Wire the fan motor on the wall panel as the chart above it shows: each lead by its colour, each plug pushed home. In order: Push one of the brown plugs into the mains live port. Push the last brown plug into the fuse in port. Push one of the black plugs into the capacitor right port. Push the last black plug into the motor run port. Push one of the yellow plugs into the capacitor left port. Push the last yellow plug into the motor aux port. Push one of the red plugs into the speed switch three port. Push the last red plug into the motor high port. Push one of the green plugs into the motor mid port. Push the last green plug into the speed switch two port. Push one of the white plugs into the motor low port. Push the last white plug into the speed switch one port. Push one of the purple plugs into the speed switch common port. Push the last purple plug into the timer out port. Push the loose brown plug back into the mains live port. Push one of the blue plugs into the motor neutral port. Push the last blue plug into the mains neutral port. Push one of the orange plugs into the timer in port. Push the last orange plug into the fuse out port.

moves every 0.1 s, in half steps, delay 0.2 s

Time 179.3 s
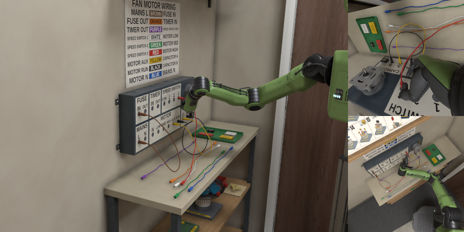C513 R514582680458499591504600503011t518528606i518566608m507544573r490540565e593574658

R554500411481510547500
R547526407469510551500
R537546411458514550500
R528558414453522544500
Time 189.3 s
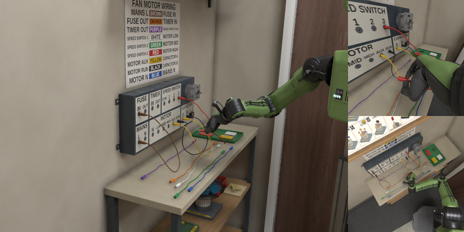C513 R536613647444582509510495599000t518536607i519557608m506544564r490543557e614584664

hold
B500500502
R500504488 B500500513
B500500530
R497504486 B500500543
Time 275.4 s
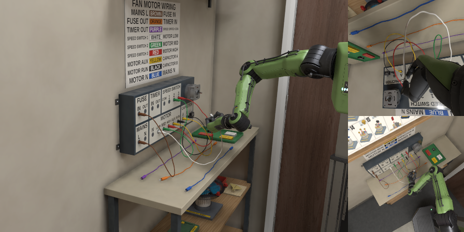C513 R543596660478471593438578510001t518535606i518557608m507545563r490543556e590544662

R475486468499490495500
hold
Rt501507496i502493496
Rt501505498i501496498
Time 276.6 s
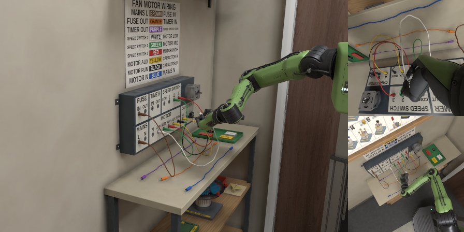C513 R530592645468482593451587500001t517535606i519558608m507545564r490543557e589553658

R465488426486488489500i501495497
R485492456493492496500t501507497i501494497m500500499r500500499
R497500482i501493496
Rt500506497i500494497
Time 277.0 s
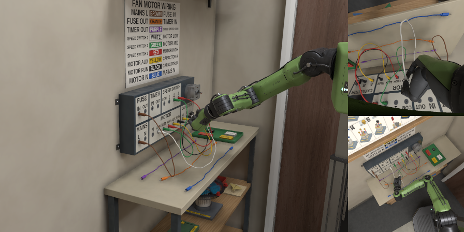C513 R521590630462499592463592486001t518535606i519557608m507545564r490543557e587570646

Rt500503498i500497498
Rm500500501r500500501
hold
B500500498
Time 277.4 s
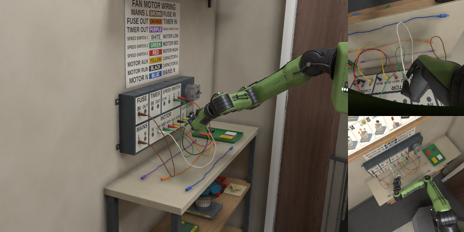C513 R521590630461499592463592485001t517535606i518557607m507545563r490543556e587570645

B500500488
B500500472
B500500454
R501506494 B500500442
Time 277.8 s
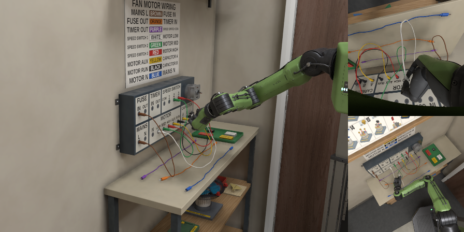C513 R522590633463499593463592486001t517535606i518558607m507545564r490543557e588570646

B500500434
R500504493 B500500433
B500500439
B500500449
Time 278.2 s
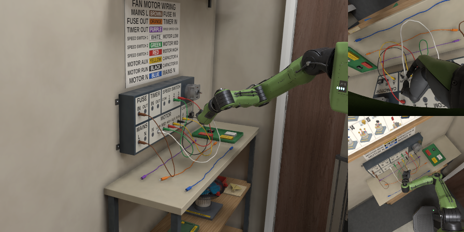C513 R538590663482499598461592494001t517535606i518557607m507545564r490543557e605570664

B500500463
B500500480
R496504488
R494504487500500500500
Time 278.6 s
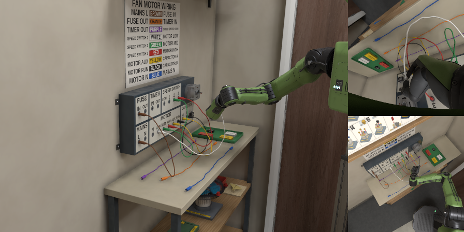C513 R549590679493499600460592498001t517535606i518558607m507545564r490543557e615570671

hold
hold
hold
hold
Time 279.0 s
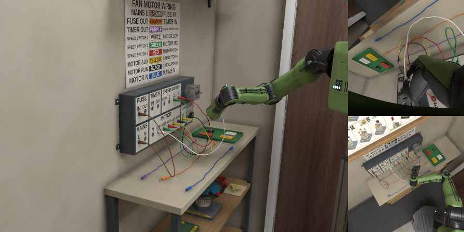C513 R549590678494499600460592498001t517535606i518558607m507545564r490543557e616570671

R478490475498492499500
R458474458495484497500
R437458441492476493500
R423446430491470492500
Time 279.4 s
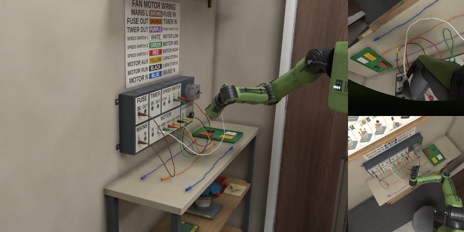C513 R546588676490501599461592495001t517535606i518558607m507545564r490543557e615571670

R415442423492466490500
R412450426492466486500i501496498
R407488437490470478500
R403526451489474472500
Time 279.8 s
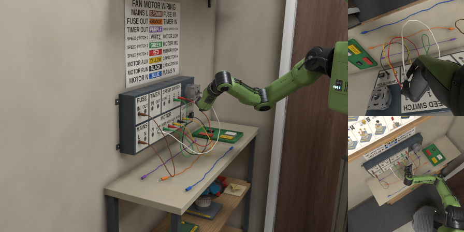C513 R529577664468509594470593481001t517535606i518557607m507545564r490543557e604575660

R410536479492482479500t501505498i501495498
R421526504496492488500t501506498m500500499r500500499
R438514514498496496500t501507497i501494497
R453506512t501508497i501493496
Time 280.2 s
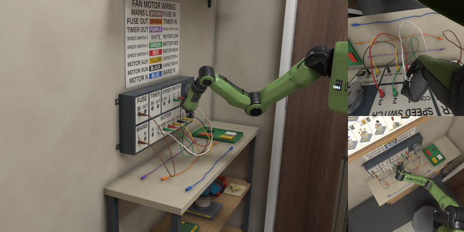C513 R510581659457522587490595470001t518535606i519557608m507545564r490543557e591577644

R471504501t501508496i501492495
hold
R495502490502500501500t501507496i501493496
Rt501504498i501496498
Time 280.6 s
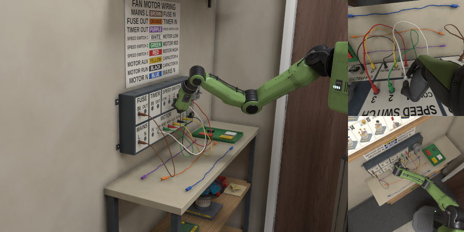C513 R502582662456524586491595469001t518535606i518557608m507545563r490543556e586574641

hold
Rm500500501r500500501
R493502489500500500500
R491502488
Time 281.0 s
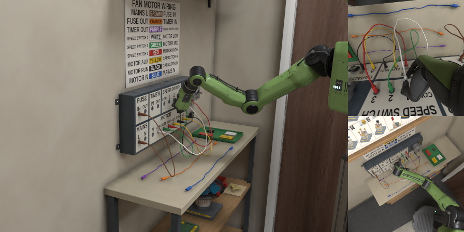C513 R503582662455524586491595469001t518535606i519557608m507545563r490543556e587574641

R489502487
R491502488500500500500
hold
hold
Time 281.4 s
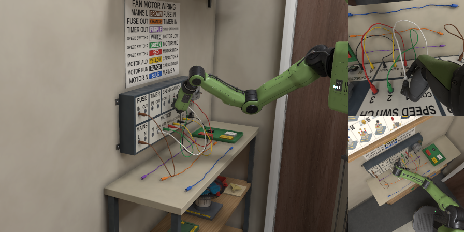C513 R502582662455524586491594468001t518535606i519557608m507545564r490543557e586574641

hold
R495498492500502500500
R493498496499504502500
R489498496499504502500
R486500496
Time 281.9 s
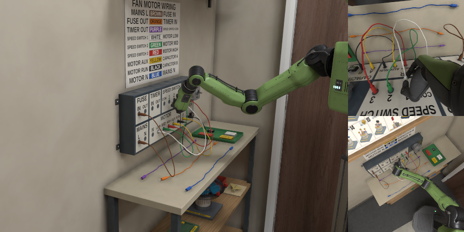C513 R502582662456525586490594468001t518535606i519557608m507545564r490543557e586574641

R484500495
R485502493500500500500
R485500493
R488500493
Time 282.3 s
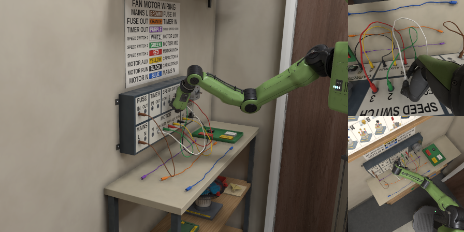C513 R500582664456525586489594467001t518535606i519557608m507545564r490543557e585573640

hold
hold
R492502493t500505498i501495498
Rt500506497i501494497m500500499r500500499
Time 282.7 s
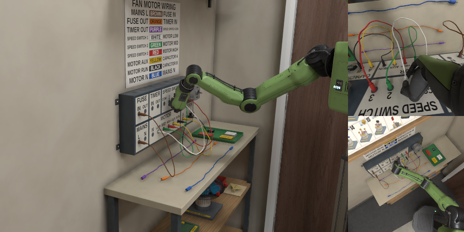C513 R499582664456526586489594467001t518535606i519557607m507545564r490543557e584572640

R492502493500502500500t500509496i501492496
Rt501515492i502486492m500500501r500500501
Rt502520488i504482488m500500501r500500501
Rm499500500
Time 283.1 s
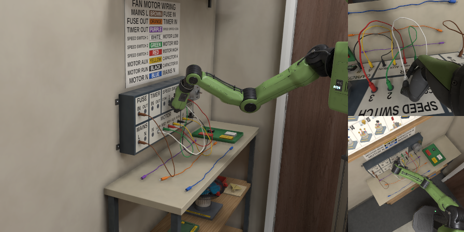C513 R499582664457526586489594467001t518535606i519557607m507545563r490543556e584572640

Rt502520487i503481487m500500499r500500499
R490502494
R486502496500500500500
R483502497
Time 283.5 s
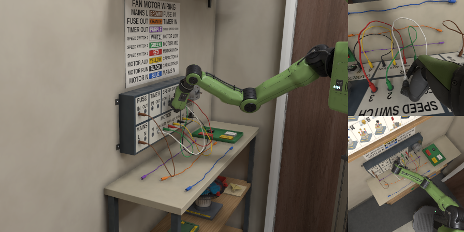C513 R499582664457526586489594467001t518536606i519557608m506545563r490543557e584572640

R482502499
hold
hold
R490502494
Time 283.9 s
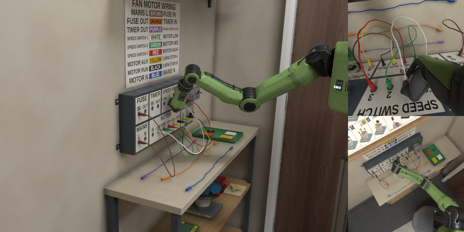C513 R498581664457526586489593466000t518536606i519557608m507545563r490543556e583571639

R492502493
hold
hold
R492502493t502519488i504482488
Rt501510495i502490495
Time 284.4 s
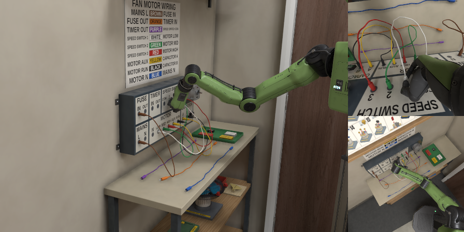C513 R498582664457526586489594466000t518536606i519557608m507545563r490543556e583572639

Rt500499500i501500500
Rt500498500i500502500
Rt500497500i499503500
Rt500496502i499504500
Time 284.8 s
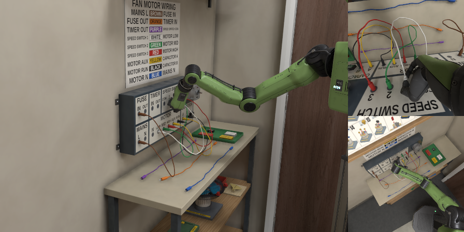C513 R498582664457526586489594466001t519536606i520557608m507545563r490543556e583572639

Rt500497500
Ri499503500m500499504r500499504
Rt499500499m500500506r500498506
R499502490t499500500m500500506r500498507
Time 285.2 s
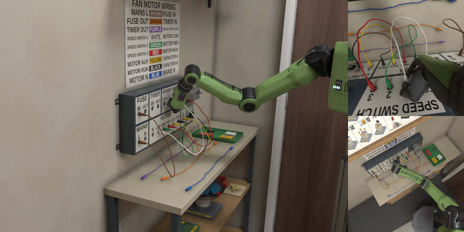C513 R497582665457526586489594466007t518531607i519562608m507545563r490543556e583572639

R503504490503500499500i499499500m499499508r500499506
R502506492t500505500i500495500
R498504492r500500502
Ri501495500
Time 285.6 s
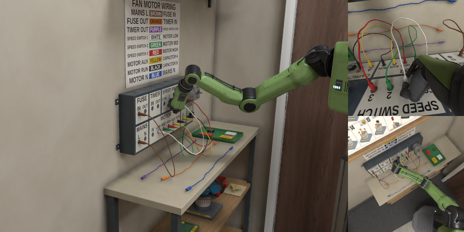C513 R498582664457526586489594467007t518531606i518563608m506544571r490540564e584572640

Rt500497500i501494500
Rt500498500i500499499
Rt501507496i501493495m500500498r500500499
Rt502517491i503487491m501500497r500500497
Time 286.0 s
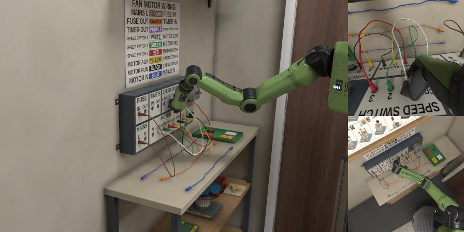C513 R499582664457526586490594467001t518534607i519558609m506543574r490540566e584572640

Rt503520488i504484488m501500497
Rm500500497r500500497
Rt502520487i504482488m500500497r500500497
R492500493m500500497
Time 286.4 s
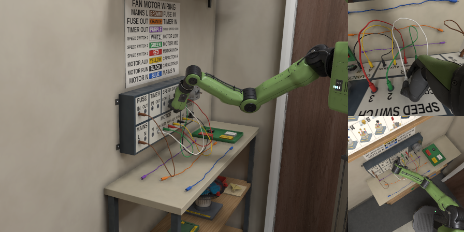C513 R499582664457526586490594467000t518535606i519557607m507543572r490540563e584572640

R487500495m500500497r500500497
R480500498499500502500m500500497
R476502502m500500497r500501497
R473502502499500502500
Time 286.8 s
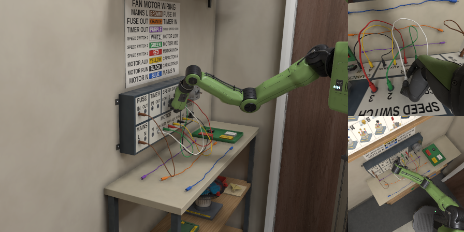C513 R499582664457526586490594467000t518535606i519557607m507543568r490540560e584572640

R471502506t500519488i504481488m500501497r500501498
R472502504499500502500
R477504503
R488502497m500501499r500502499
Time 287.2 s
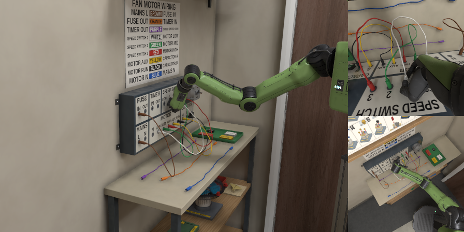C513 R497582665457526586489593466000t520536606i519557608m507544565r490542557e583571639

R493504496
R494504494501500498500
R494502494501500498500
hold
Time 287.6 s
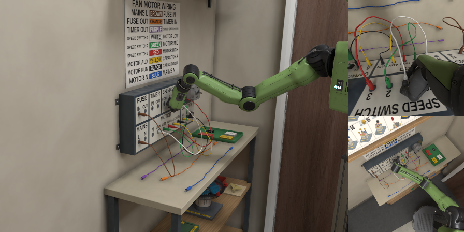C513 R496582666456526586488593466001t520535606i518557608m507545563r490543556e582571639

hold
R494502494
R497504493
R501504491t499515491i503485491
Rt499505497i501495497
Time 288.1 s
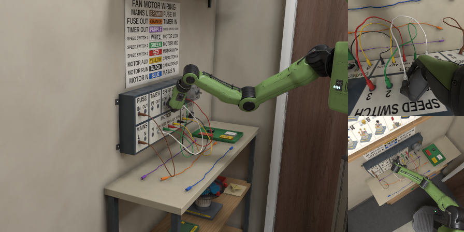C513 R496582665457526586489593466001t520535606i518557608m507545563r490544555e582571639

Rt501499500i500501500
Rt501498500i499502500
Rt501496501i499504500
Rt501496501i500504500
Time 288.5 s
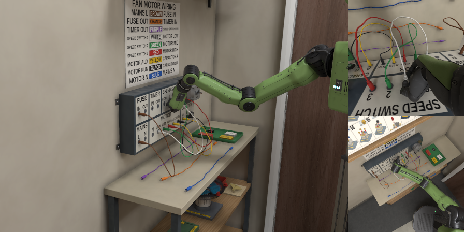C513 R497582665457526586489593466002t520534606i518557608m507545563r490544555e583571639

Rt501497499
Rt499500499i500503499m500499505r500498504
R496498488t498501499m500498507r500499505
R502494478t497501500m500498507r500499505
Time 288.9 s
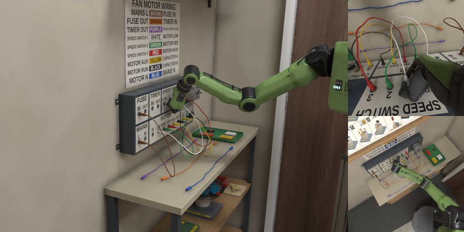C513 R497582665457526586489593466008t521530607i518561608m507545563r490544555e583571639

R509492466m500500506r500499505
R515492460498500499500m500501504r500499505
R513494463m500501503r500499504
R506498475
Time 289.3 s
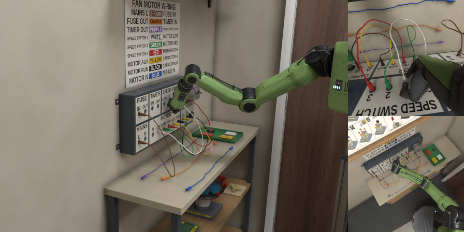C513 R499581662456527586489593465007t518531606i518563607m507543572r490541563e584573639

R499500486r500499501
hold
hold
hold
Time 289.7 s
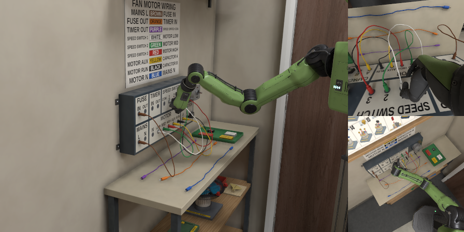C513 R501580659456528586489593465008t518531606i518563607m507544574r490540566e584573638

R513498478501500498500t500497500i500502500
R533496464
R547486461501504505500
R554476469501510517500
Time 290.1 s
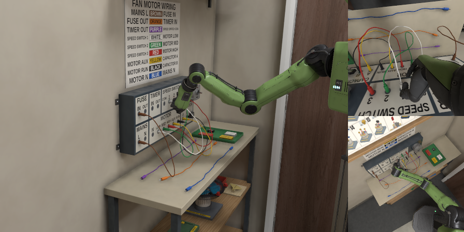C513 R505580656456528586490593465011t518529606i518565607m507544574r490540566e586575639

R569478490504518533500
R584488511505524543500
R587504529508526542500
R582516542508524537500
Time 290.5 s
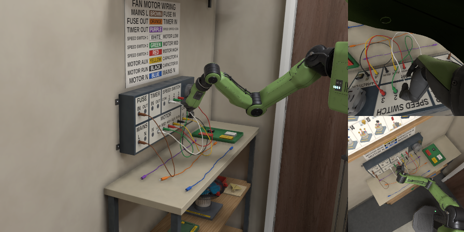C513 R518576655460519590471590468012t518528606i518565607m507544574r490540566e592578645

R574524544509522531500
R568528543510520527500
R565532544509520524500
R562532544508518521500
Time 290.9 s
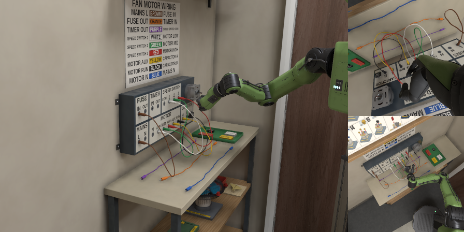C513 R536578666473504596444581481012t518528606i518565607m507544574r490540566e610571667

R560532543509518520500
R559534545510518518500
R560536543510518518500
R563536543510516518500
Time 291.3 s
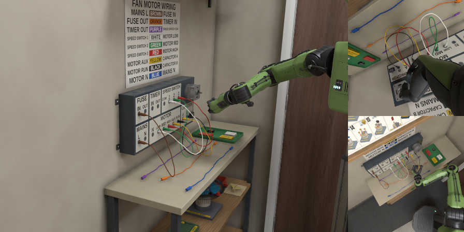C513 R552584679486492599429571496012t518528606i518565607m507544574r490540566e617545683

R565536546513514517500
R568534550513514517500
R563530547511512516500
R552524538508508514500
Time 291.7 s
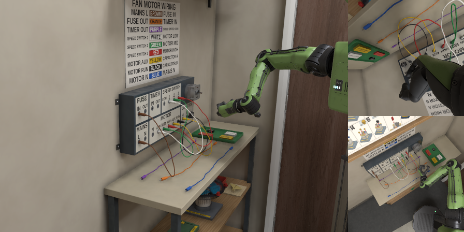C513 R565589689496482598422562508012t518528606i518565607m507544574r490540566e612532684

R530514520505506508500
R511506504
hold
hold
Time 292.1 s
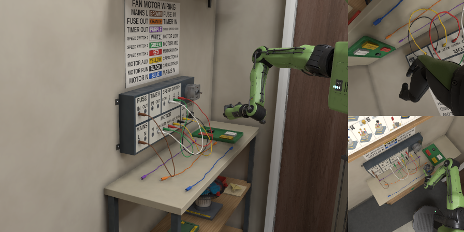C513 R574592696502477597418555515012t518528606i518565607m507544574r490540566e607529682

hold
hold
R502504497502500501500
R505504499
R505504499
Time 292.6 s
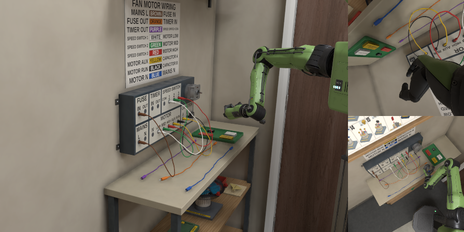C513 R574592696502477597418555515012t518528606i518565607m507544574r490540566e608529682

hold
hold
hold
R500506496
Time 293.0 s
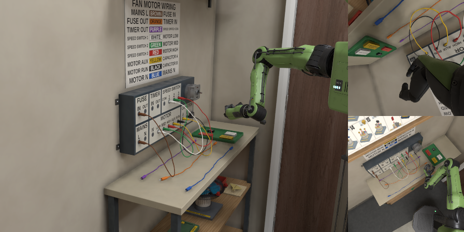C513 R575593696502476597418555515012t518528606i518565607m507544574r490540566e607529682

R500516496e502514501
R500530496e502528501
R500542496e502540501
R499552495e502544501
R499560495e500546500
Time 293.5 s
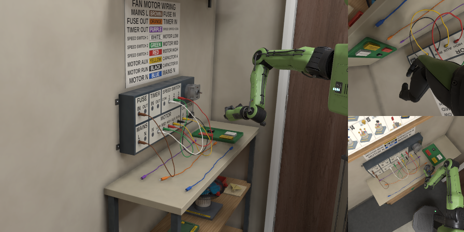C513 R575597696502476597418555515012t518528606i518565607m507544574r490540566e607534682

R499560495e500546500
R499552495e502546501
R500550493e502546501
R500552493e502546501
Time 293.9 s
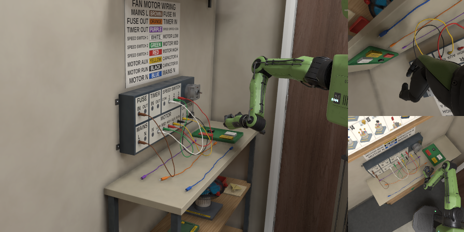C513 R575607697501478597418555514012t518528606i518565607m507544574r490540566e607542682

R499554495e502546501
R499552495e502546501
R500550493e502546501
R500548493e502546501
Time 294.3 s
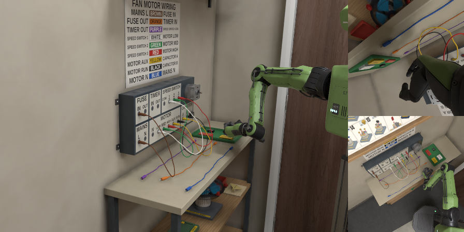C513 R575617697501478597418555514012t518528606i518565607m507544574r490540566e607552682

R499548495e502546501
R500542496e503546502
R500530496e503536502
R500516496e503518502
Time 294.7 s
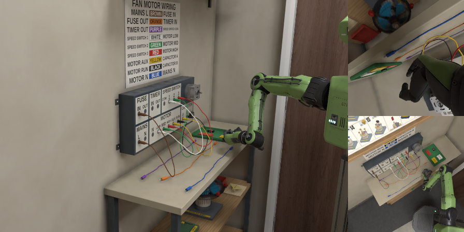C513 R575627696502477597418555514012t518528606i518565607m507544574r490540566e607562682

R500504496
hold
hold
hold
